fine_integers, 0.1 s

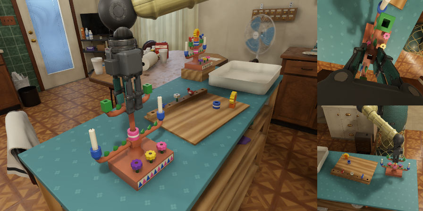R 855 15 208, 0 0 -100, -99 14 0, 28. Camera 503 370 436, 52 -73 -44, -83 -56 -5
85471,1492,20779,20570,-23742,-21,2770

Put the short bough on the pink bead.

85496,1465,20251,20571,-23743,-25,2187
